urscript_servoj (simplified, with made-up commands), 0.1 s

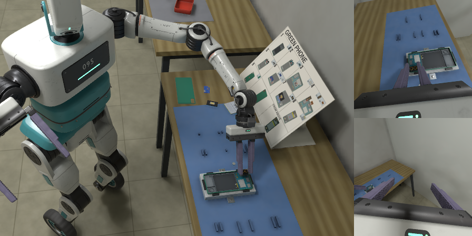R joints 7 85 57 133 -92 95 53, 387 -386 424, 87 -4 -48, -15 -97 -19, 128. L joints 89 32 -105 58 -64 42 -31, 708 170 53, 43 -44 -79, -71 -70 0, 27. Torso joints 372. Base. Camera 814 -580 1102, -32 57 -75, 82 57 9
right: servoj([0.1159, 1.4878, 1.0020, 2.3288, -1.5992, 1.6659, 0.9266])
right: rq_move(0)
left: servoj([1.5511, 0.5586, -1.8292, 1.0089, -1.1133, 0.7275, -0.5340])
left: rq_move(201)
set_torso([0.372])
set_base([0.000, 0.000, 0.0000])

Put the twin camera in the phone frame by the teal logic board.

left: servoj([1.5443, 0.5569, -1.8280, 1.0057, -1.1131, 0.7233, -0.5376])
left: rq_move(205)
